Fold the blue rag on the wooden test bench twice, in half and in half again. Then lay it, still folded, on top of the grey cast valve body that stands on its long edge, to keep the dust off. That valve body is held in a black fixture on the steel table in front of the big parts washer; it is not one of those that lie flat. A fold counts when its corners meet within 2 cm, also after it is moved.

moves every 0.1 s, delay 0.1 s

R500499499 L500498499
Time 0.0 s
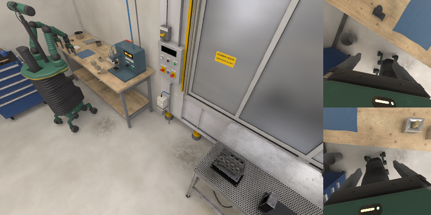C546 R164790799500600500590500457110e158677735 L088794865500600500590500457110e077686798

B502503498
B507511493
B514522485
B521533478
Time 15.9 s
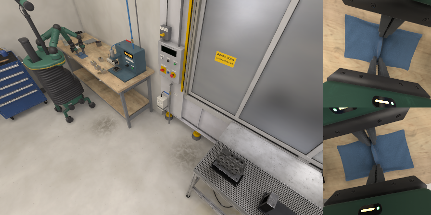C546 R145833871513598515575500434002e138701817 L160833888495600495425500566008e097725878

hold
hold
hold
R504483495499500499500 L504483495499500499500
R508467491498500498500 L508466491498500498500
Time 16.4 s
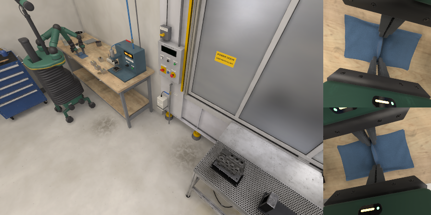C546 R145832871513598514575500434002e138701817 L160832888495600494425500566008e097725878

R514455484497500497500 L515455485497500497500
R520452479496501496500 L519452479497500496500
R524452475495500496500 L524452476496500495500
R526456475495500496500 L526455475495500496500
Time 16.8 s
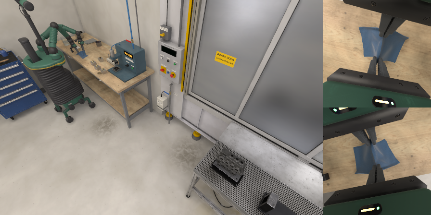C546 R152814865518598511575494434002e140691805 L167814881501600491425507566008e095717875

R524464478495500495500 L523463477495500496500
R518473483495500495500 L517473483496500496500
R504486496495501495500 L503487496496500495500
R489499509495501495500 L489500509496500495500
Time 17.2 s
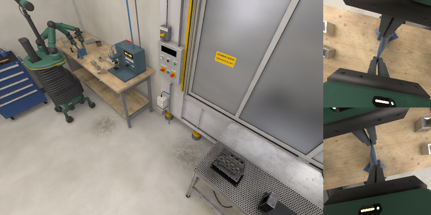C546 R161800857524597505574485435002e140684794 L176800873507599484426515565008e096714872

R477512520496500496500 L477512521496500496500
R470519527497500497500 L470519528497500497500
R468524529e498525535 L468524529
R468527528e502527533 L468527528
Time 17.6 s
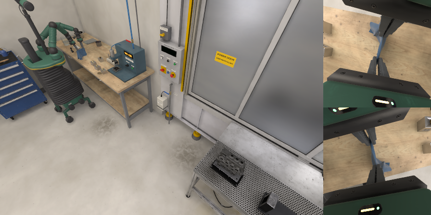C546 R151806866529596499573477435002e136689804 L166806882512597480427522565008e087713878

R470530526e505530533 L470530526
R471532524e505534532 L471531525
R473532523e505536529 L473531523
R475529522e505537526 L475529521
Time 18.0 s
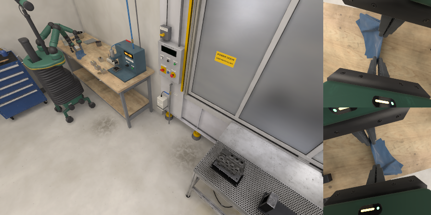C546 R139820877530596498573476435002e137702818 L153820893512597480427523564008e079717885

R479524519e503533521 L479524519
R482520516e502530517 L482519515
R484515513e502526514 L484514513
R485511512501499500500e502524511 L485510511
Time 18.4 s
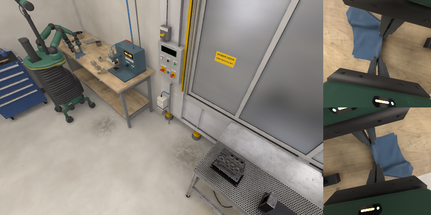C546 R130830885529596499573477435002e138716828 L144830901512597480427523564008e074723889

R487506510e500520509 L488505510
R489502509e498515506 L489502509
L493499505
R498499500
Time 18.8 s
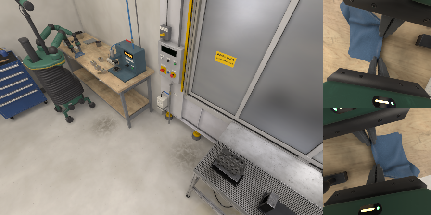C546 R124833889529596499573477436002e137725832 L139833906512597480427523565008e071725891

hold
hold
hold
R500498499
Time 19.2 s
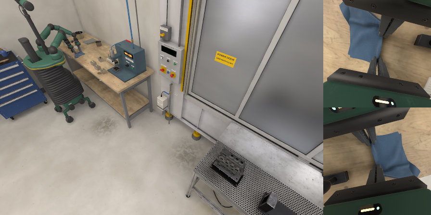C546 R124833889529596500573477436002e137725832 L139833906512597480427522565008e070725891

R500498499500500500532 L500498499500500500526
R500497499 L500497499
R500496499 L500496498
R500495499 L500496499
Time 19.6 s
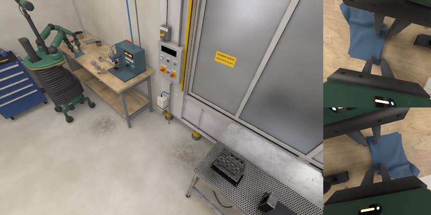C546 R124832890529596500573477436030e137725832 L139832906512597480427522565033e070725891

R499493499501500501500 L499494499501500501500
R499490499503500503500 L499490500503500503500
R499485500505500505500 L499484500505500505500
R499479499507500507500 L499478499507500507500
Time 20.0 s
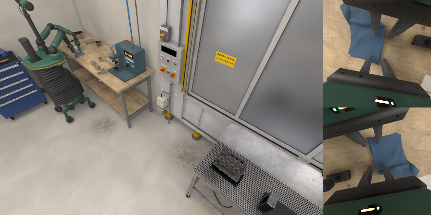C546 R124830890527596502574481435034e138723831 L138830907509598482426519565034e071723890

R500479499506500507500 L493476504506500507500
R500486498 L482477514504500504500
R500493499501500501500 L467474525503499502500
R498496500 L454465533503499501500e464482499
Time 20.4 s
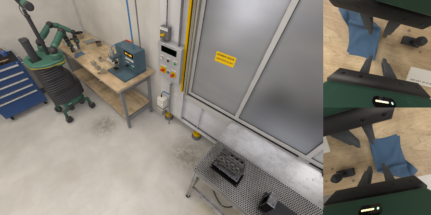C546 R124823890519598508575491435034e143715826 L133820911502599490425508566034e072715886

R500497502500501501500 L446455534503498500500e459477494
R504498504499501503500 L443450529503498500500
R509499507498500506500 L445445520503499501500
R513500510497500508500 L448442513502499502500e460478482
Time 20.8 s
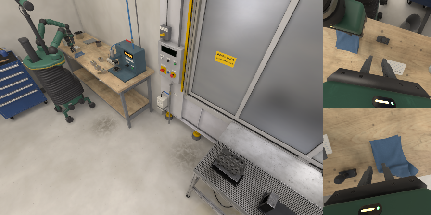C546 R124823892517598507575492434034e144715826 L110802924502600495423505564034e055704882

R514502512496500509500 L450440506502499502500e455485483
R512505513496500509500 L451440501502498501500e452491483
R509506510497501508500 L459447498502498501500e459497486
R505506505499501505500 L471462496e472501492
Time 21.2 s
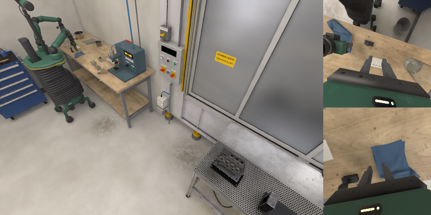C546 R130824897504600501575498434034e150724828 L089777926501600499422501563034e037696873

R503504501500500503500 L484477496500500501500e485502497
L495490497500500501500e495503501
R501499499
L501499498
